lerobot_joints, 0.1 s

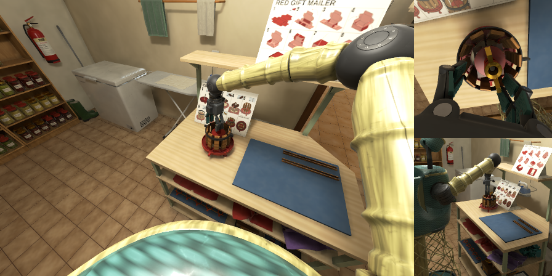R joints 117 -1 56 82 125 64 100, 747 207 201, -1 0 -100, -55 -83 1, 76. Torso joints 710. Base. Camera 127 28 712, 68 25 -69, 34 -94 0
{"j1.pos": 116.8, "j2.pos": -1.0, "j3.pos": 55.9, "j4.pos": 81.8, "j5.pos": 125.5, "j6.pos": 64.3, "j7.pos": 99.6, "grip.pos": 68, "t1.pos": 709.6, "forward.pos": 0.0, "left.pos": 0.0, "turn_left.pos": 0.0}

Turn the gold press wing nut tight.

{"j1.pos": 115.8, "j2.pos": -3.1, "j3.pos": 57.9, "j4.pos": 80.8, "j5.pos": 124.8, "j6.pos": 65.4, "j7.pos": 94.2, "grip.pos": 68, "t1.pos": 709.6, "forward.pos": 0.0, "left.pos": 0.0, "turn_left.pos": 0.0}
